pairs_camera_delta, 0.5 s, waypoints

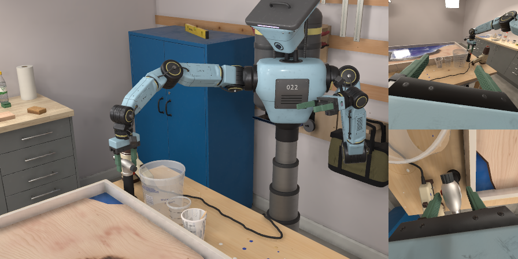R -261 140 1799, 3 94 34, -72 26 -65, 60. L 422 -81 1726, -94 20 -27, -30 -13 95, 110. Camera 889, -2 -94 -34

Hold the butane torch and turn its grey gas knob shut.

R: position x=+1 y=+0 z=-2 rotation rx=+0.0 ry=+0.2 rz=+0.0 grip=-40 | L: position x=+0 y=+0 z=+0
